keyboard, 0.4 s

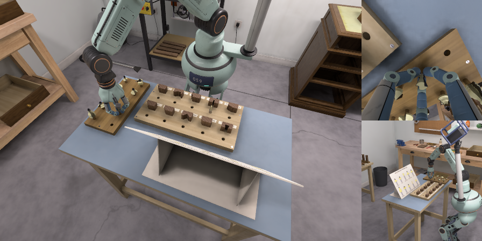R -276 588 510, -1 100 0, -100 -1 -1, 8, tips 0 -12 147, 10 6 147, -10 6 147. Base. Camera 612, -1 79 61, 100 1 0

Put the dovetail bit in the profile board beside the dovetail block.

> r5 x8
